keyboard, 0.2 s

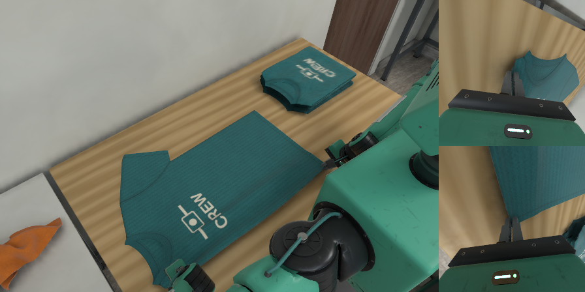R 380 964 712, -27 90 34, -57 -43 70, 4. L -111 964 314, -29 90 33, -57 -44 70, 4. Base. Camera 989, 0 77 64, 100 0 0

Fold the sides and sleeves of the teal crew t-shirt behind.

R> f1 k1 z11 L> e1 z12
